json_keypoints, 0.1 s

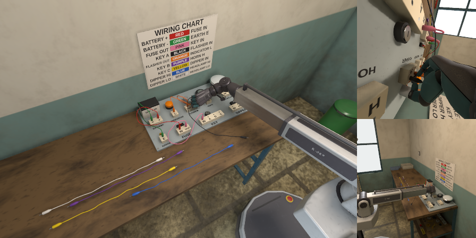R 842 325 55, 69 46 -56, -57 82 -2, 4, tips 17 30 105, 18 65 105, 6 33 76, -8 29 70, -18 30 63. Base. Camera 119 691 841, 61 -23 -76, -38 -92 -3
{"arm": {"points": [758.8, 269.1, 121.4, 848.5, 314.7, 54.8, 834.7, 334.5, 54.3], "thumb": [17.2, 30.0, 105.0], "index": [17.8, 65.4, 105.3], "middle": [6.5, 33.0, 76.3], "ring": [-7.8, 29.1, 69.9], "little": [-17.8, 30.4, 63.1]}, "base": [0.0, 0.0, 0.000]}

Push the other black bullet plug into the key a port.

{"arm": {"points": [751.5, 264.1, 128.7, 840.3, 309.4, 60.8, 826.7, 329.1, 60.3], "thumb": [17.4, 30.1, 105.0], "index": [17.5, 64.8, 105.3], "middle": [6.3, 35.1, 84.7], "ring": [-8.8, 31.0, 76.4], "little": [-18.0, 31.5, 65.5]}}
